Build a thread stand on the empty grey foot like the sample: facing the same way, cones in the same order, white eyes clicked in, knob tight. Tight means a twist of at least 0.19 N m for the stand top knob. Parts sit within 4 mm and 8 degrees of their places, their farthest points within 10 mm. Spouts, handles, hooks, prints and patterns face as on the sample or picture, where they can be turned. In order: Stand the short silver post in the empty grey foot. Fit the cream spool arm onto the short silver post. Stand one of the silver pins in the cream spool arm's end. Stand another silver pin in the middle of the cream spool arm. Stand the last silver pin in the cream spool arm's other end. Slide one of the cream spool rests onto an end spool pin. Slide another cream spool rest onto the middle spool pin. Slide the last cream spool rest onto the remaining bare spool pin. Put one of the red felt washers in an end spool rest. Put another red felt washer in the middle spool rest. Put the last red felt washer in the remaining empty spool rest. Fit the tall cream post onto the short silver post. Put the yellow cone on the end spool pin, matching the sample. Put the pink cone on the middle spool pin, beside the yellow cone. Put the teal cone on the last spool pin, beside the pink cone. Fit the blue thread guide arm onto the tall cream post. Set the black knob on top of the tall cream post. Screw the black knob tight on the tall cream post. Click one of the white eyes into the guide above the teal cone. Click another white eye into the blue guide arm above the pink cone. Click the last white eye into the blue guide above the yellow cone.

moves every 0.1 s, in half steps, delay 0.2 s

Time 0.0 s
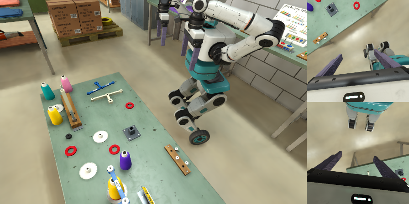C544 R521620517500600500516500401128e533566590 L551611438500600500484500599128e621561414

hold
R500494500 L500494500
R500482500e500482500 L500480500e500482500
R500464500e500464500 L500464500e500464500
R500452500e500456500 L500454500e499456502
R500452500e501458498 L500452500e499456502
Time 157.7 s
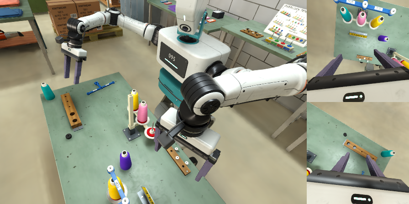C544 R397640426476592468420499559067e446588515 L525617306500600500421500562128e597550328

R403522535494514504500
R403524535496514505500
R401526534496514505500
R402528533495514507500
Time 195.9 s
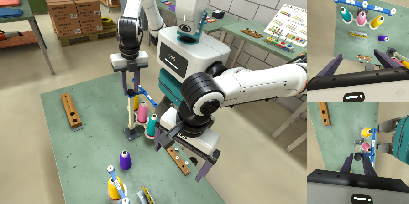C544 R484619383499600499593501536037e492534457 L525617306500600500421500562128e597550328

R500500500502398501500
R500500500501394503500
R501500498500394500500
R500500500502394501500
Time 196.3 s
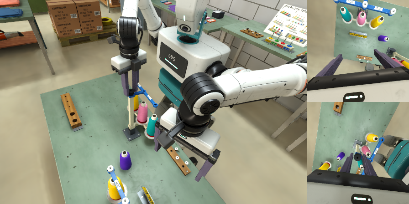C544 R484619384499600499555501584037e482538458 L525617306500600500421500562128e597550328

R500500500502394501500
R500500500500394500500e470524500
R500502500500396500500
R502502501502394501500
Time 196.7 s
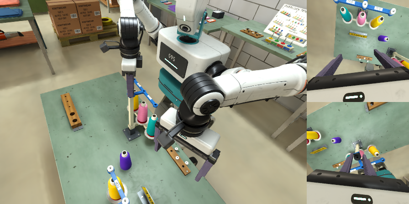C544 R484619383499600499477500597037e474544458 L525617306500600500421500562128e597550328

R500500500502394501500
R500500500500394500500
R500500500500394500500
R500500500501394503500e481522494
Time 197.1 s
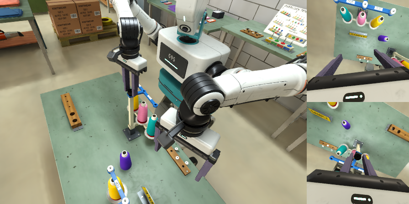C544 R484619384499600500414499551037e467550457 L525617306500600500421500562128e597550328

R500500500501396503500
R500500500502396501500
R500502500502394501500
R500500500502394501500e485524494
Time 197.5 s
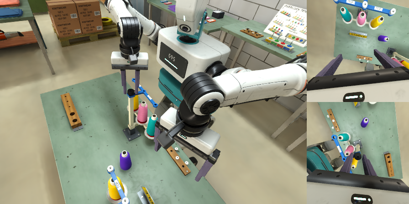C544 R484619384498600499403498474037e463556456 L525617306500600500421500562128e597550328

R500500500502394501500
R500500500502394501500
R500500500502394501500
R500500500502394501500e492520494
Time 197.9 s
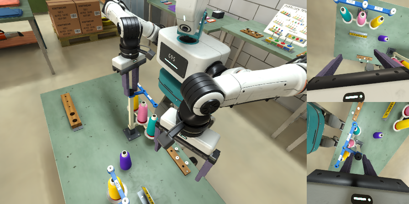C544 R484619384498600499452498412037e459562454 L525617306500600500421500562128e597550328

R500500500502394501500
R501500498502394501500
R500502500502394501500
R500502500502394501500e495514496
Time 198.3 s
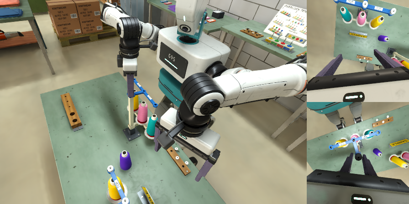C544 R484619384499600499530499405037e457567452 L525617306500600500421500562128e597550328

R502500501502394501500e502496501
R500500500502394501500
R500500500502394501500
R500500500500402500500e496514494
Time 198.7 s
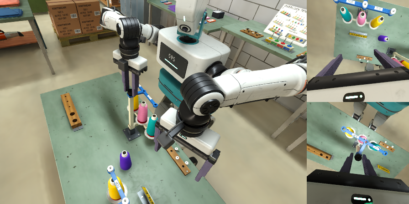C544 R484619384499600499590501455037e457569451 L525617306500600500421500562128e597550328

R500500500500438500500
R500500500
hold
R500500500500500500464
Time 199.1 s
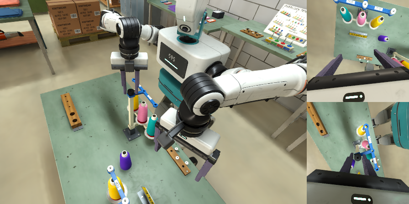C544 R484619384499600499599501512037e456571451 L525617306500600500421500562128e597550328

hold
hold
hold
hold
hold
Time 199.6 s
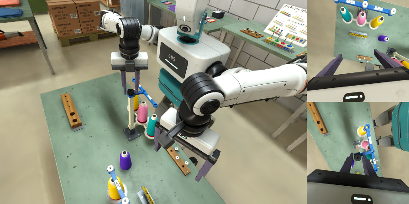C544 R484619384499600499599501512029e456571451 L525617306500600500421500562128e597550328

hold
hold
R500500500500546500500
R500500500500592500500
R500500500500606500500
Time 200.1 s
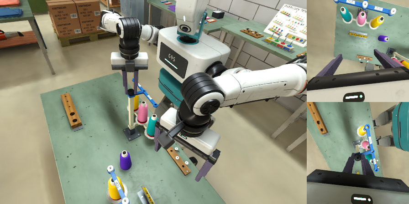C544 R484619384499600499600501498027e456571451 L525617306500600500421500562128e597550328

R500500500498606499500
R498500499498608499500e509472510
R499500502500608500500
R499500502500608500500
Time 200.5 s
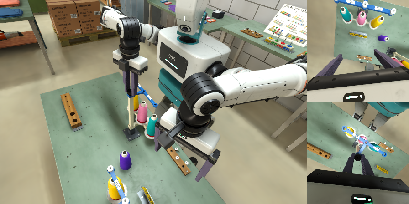C544 R484619383499600499568500426027e458566453 L525617306500600500421500562128e597550328

R499500502500608500500
R497500501500608500500e514472508
R499500502500608500500
R499500502500608500500
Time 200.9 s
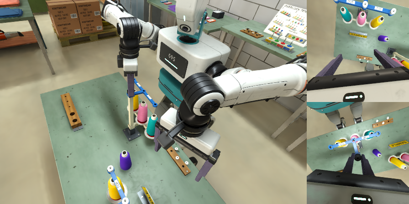C544 R484619383499600499492498400027e460561455 L525617306500600500421500562128e597550328

R499500502501608498500
R500500500501608498500e522470505
R502500501501606498500
R502500501501606498500
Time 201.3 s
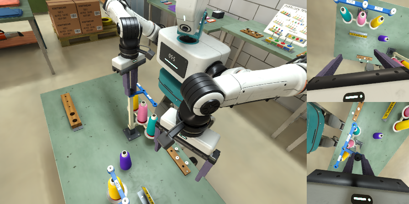C544 R484619383499600498422498438027e463555456 L525617306500600500421500562128e597550328

R502500501501608498500
R502500501501608498500e529470503
R502500501499608497500
R502500501498608499500
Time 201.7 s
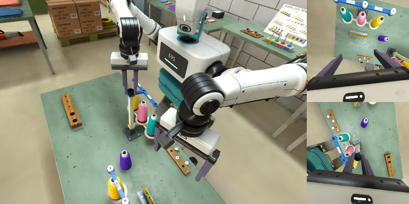C544 R484619383499600499403499524027e469548457 L525617306500600500421500562128e597550328

R502500501501606498500
R500500500499606497500e537472500
R500500500498608499500
R500500500500608500500
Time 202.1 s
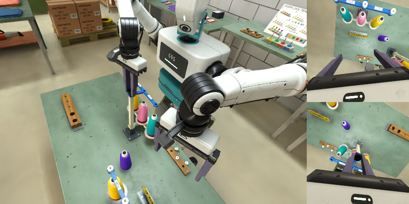C544 R484619383499600499442500581027e476542458 L525617306500600500421500562128e597550328

R500500500500606500500
R500500500500606500500
R499500502500608500500e532486496
R499500502500608500500e512496496
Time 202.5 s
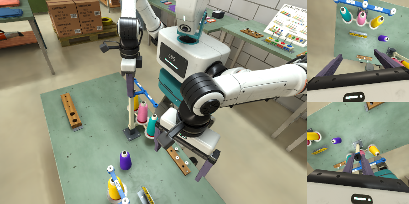C544 R484619383499600499519502598027e484537458 L525617306500600500421500562128e597550328

R499500502501606498500
R499500502501606498500
R502500501501600498500
R502500501501564498500
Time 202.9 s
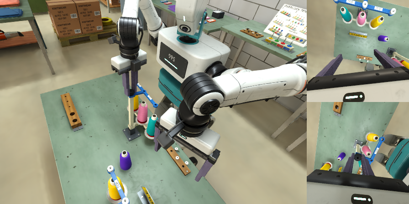C544 R484619383499600498585502553026e490535458 L525617306500600500421500562128e597550328

hold
hold
hold
R502500501503500499510
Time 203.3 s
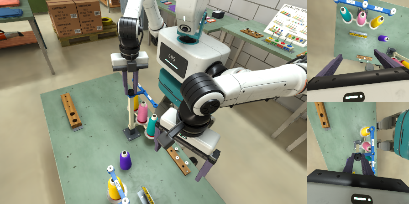C544 R484619383499600498596502527026e493534457 L525617306500600500421500562128e597550328

hold
hold
hold
hold
hold
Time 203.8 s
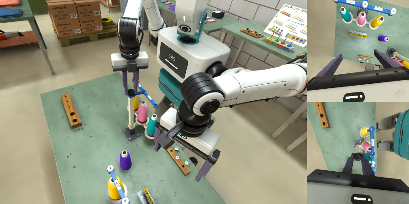C544 R484619384499600499596502527036e493534457 L525617306500600500421500562128e597550328

R500500500500476500500
R500500500500432500500
R498500499500402500500
R498500499502394501500
